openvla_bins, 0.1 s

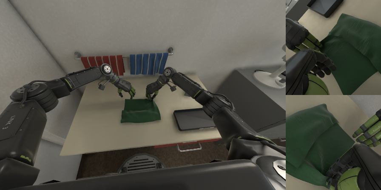R 63 24 692, 0 64 77, -97 19 -16, 0, tips 15 39 124, 20 52 126, 3 50 125, -12 47 122, -28 49 109. L -114 10 665, 0 63 78, -99 -12 10, 53, tips 15 -13 125, 21 -81 125, 4 -81 125, -13 -82 122, -27 -84 110. Base. Head -6 50. Camera 1357, 0 -63 -77

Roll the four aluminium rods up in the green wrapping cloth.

128 128 128 128 128 128 0 128 128 128 128 128 128 128 128 128 128 128 128 128 128 128 129 129 129 128 128 128 142 128 128 128 128 128 128 128 128 128 128 128 128 128 128 128 128 128 128 128 128
